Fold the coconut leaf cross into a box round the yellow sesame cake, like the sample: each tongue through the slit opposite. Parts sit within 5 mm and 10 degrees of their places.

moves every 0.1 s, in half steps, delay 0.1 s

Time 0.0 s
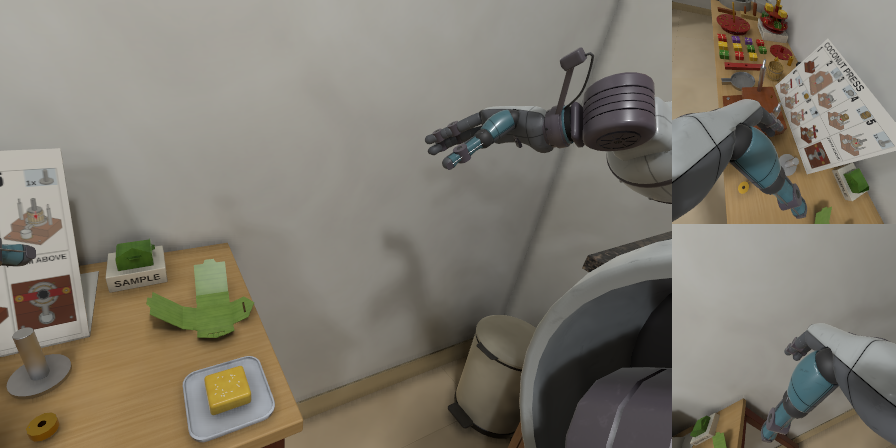C527 R551541413415553502504502600119t521486652i530630654m506630655e699558406 L411559319506567574588461528119t521513652i530370654m506370654e459580196

hold
B500500506
B500500520
B500500539
B500500554
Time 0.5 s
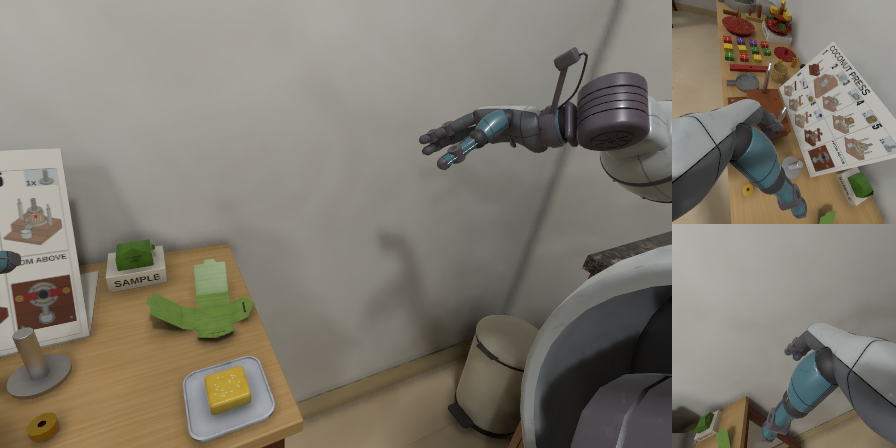C527 R548541413415552501502502600119t521486652i530630654m506630655e696558408 L410559315505567574587461530119t521513652i530370654m506370654e460580194

B500500563
B500500563
B500500556
B500500541
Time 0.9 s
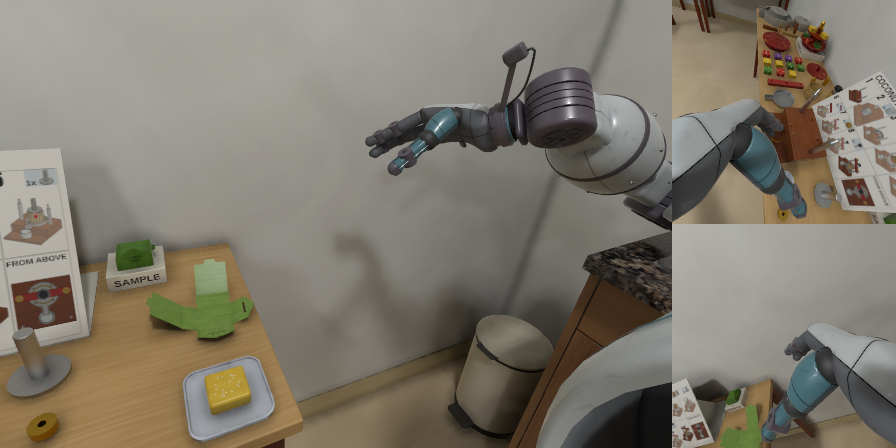C527 R520541399416553485484502599119t521486652i530630654m506630655e671558421 L403559278491567574580461545119t521513652i530370654m506370654e473580171

B500500522
hold
hold
hold
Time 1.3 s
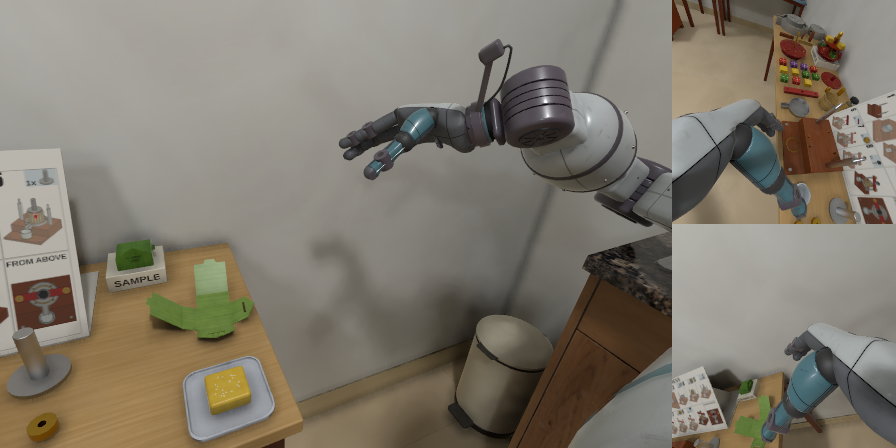C527 R513541394417553480478502598119t521486652i530630654m506630655e658558425 L403559266487567573578461550119t521513652i530370654m506370654e481580161

hold
hold
R491504488507492497500t500501500i500499500
R482508472514486497500m500498500
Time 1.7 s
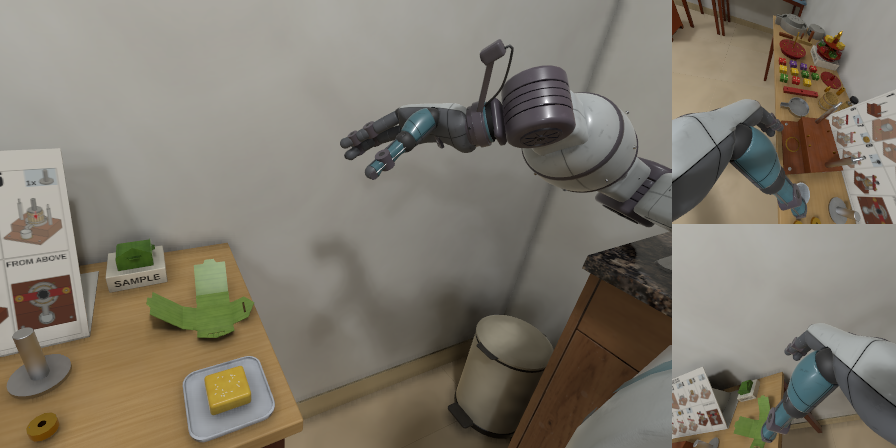C527 R513541394417553480478502598119t521486652i530630654m506630655e658558425 L403559267487567573578461550119t521513652i530370654m506370654e480580161

R472512459522478495500t500503501i500498501
R468514449526474493500i500498501m500496500
R464516444527470491500e462488507
R464516444526470493500t500503501i500497501m500499500e465486507
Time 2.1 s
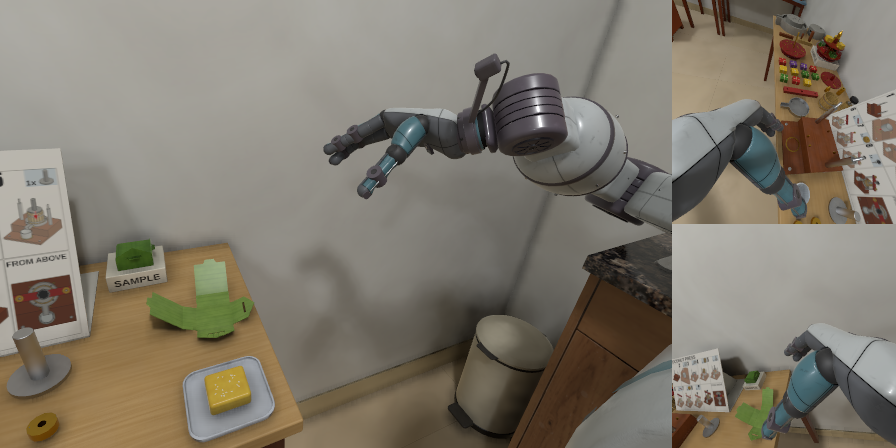C527 R507544385424560476462488592118t521489653i530627654m506627654e653558426 L403559267487567573578461550119t521513652i530370654m506370654e480580161

R466518446528470494500i499500500e464488506
R466518446528470494500t500506501i500498500m500498500e464490506
R466522446527470491500t500501500i500501500m500499500
R464520444527470491500t500502500i500498500m500495500
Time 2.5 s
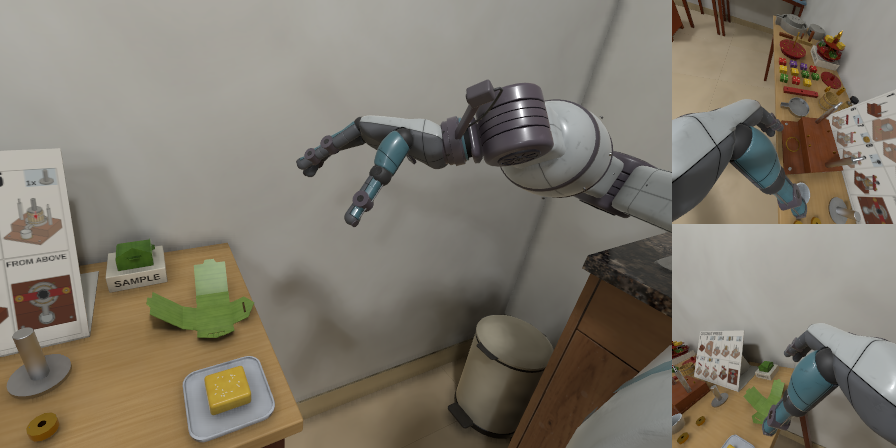C527 R500548374432569474443474578111t521494654i529625655m506626654e645556428 L403559267487567573578461550119t521513652i530370654m506370654e480580161

R466524446529470492500t500501500m500499500
R466524446528468494500t500510502i500493502m500496501e454482502
R466526446526470493500t500501500i500499500m500498500e453478504
R466524448526470493500t500501499i500497499m500495500e450476502
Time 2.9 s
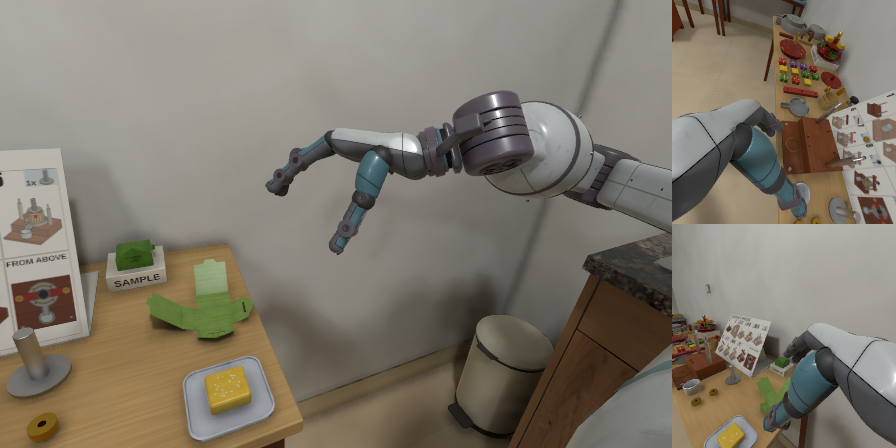C527 R493554363442578475427464558103t522498655i529622656m506623655e635553428 L403559267487567573578461550119t521513652i530370654m506370654e481580161

R467528447527470491500i500500499e446478499
R466530448529470492500t500501499i500498499m500497500e446476499
R469532448528470494500t500501500i500499500m500499500e447474495
R468534449526470493500t500508501i500494501m500497500e445474494
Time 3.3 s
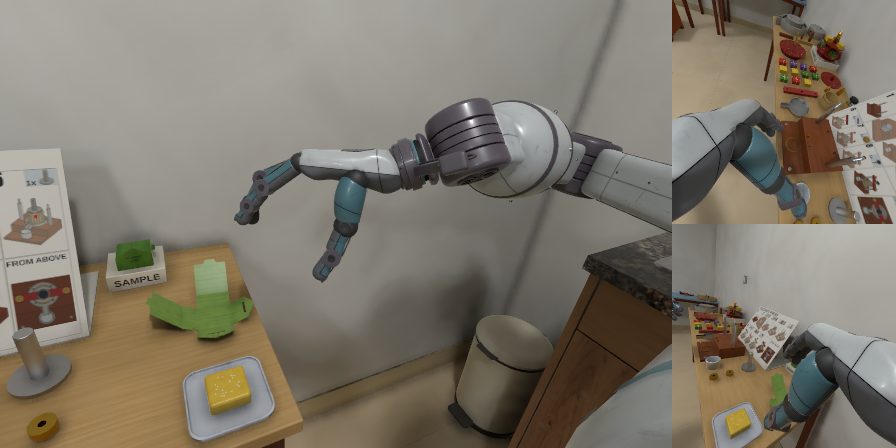C527 R487560353452586481415460534100t522498653i530619655m506618655e624548428 L403559267487567573578461550119t521513652i530370654m506370654e480580161

R470536450526470493500t500502500i500499500e445472494
R470540450527470491500t500502500i500497500m500496500
R472542454529470492500i500498499m500498500
R474542455528470494500t500504500i500499500
